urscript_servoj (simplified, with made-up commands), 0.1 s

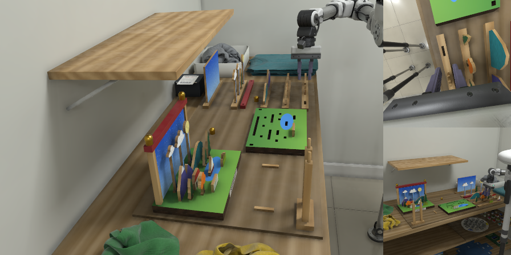R joints 80 94 -82 143 -77 82 -29, 530 -1 117, 0 19 -98, 100 3 1, 28. Torso joints 631. Base. Camera 514 1434 635, 30 -84 -45, -95 -29 -9
servoj([1.3977, 1.6336, -1.4296, 2.4913, -1.3353, 1.4362, -0.5093])
rq_move(191)
set_torso([0.631])
set_base([0.000, 0.000, 0.0000])

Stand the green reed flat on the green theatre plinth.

servoj([1.5671, 1.5603, -1.4729, 2.4635, -1.3431, 1.4431, -0.7028])
